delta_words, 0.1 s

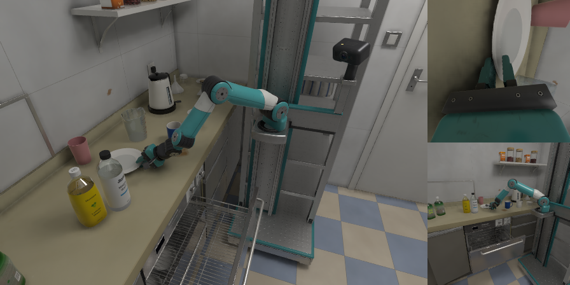R -333 718 893, -84 52 12, -52 -85 8, 17. Camera 1590, 0 57 83, 100 0 0

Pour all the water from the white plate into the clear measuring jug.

R left 1 down 1
